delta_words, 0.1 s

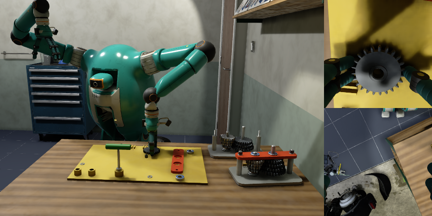R -562 106 1425, 0 100 0, 90 0 -44, 126, tips 0 -75 146, 12 74 147, -12 74 147. L -39 482 1191, 1 100 1, 0 1 -100, 65, tips 0 43 146, 12 -38 146, -12 -40 146. Base. Camera 507, 0 24 97, 100 -1 0

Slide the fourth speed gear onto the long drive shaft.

R right 0 L right 1 down 2 near 1 tipaway 0 close 15t500483497i500516498m500516498 B500500500
